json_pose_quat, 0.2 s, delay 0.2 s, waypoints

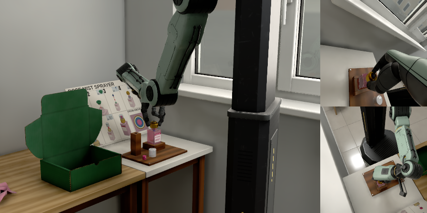R 405 -462 131, 1 -1 -100, -86 -52 0, 17, tips 20 31 149, 20 81 150, 8 54 75, -14 52 67. Camera -366 1412 669, 36 -91 -22, -93 -37 1
{"arm": {"position": [0.405, -0.462, 0.131], "rotation": [0.004, 0.871, -0.491, 0.007], "gripper": 0.017, "thumb": [0.020, 0.031, 0.149], "index": [0.020, 0.081, 0.150], "middle": [0.008, 0.054, 0.075], "ring": [-0.014, 0.052, 0.067]}}

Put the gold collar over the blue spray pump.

{"arm": {"position": [0.405, -0.463, 0.129], "rotation": [0.001, 0.909, -0.416, 0.003], "gripper": 0.020, "thumb": [0.021, 0.029, 0.149], "index": [0.020, 0.083, 0.150]}}
